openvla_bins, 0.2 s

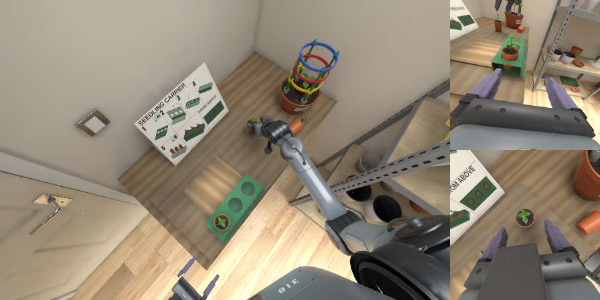R 152 -116 888, -16 -26 95, 97 -23 10, 80. L -72 436 727, 62 -58 53, 76 60 -24, 94. Base. Head -28 69. Camera 958, 0 -36 -93

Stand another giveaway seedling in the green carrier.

123 123 163 128 128 128 217 128 128 128 128 128 128 254 128 128 128 128 128
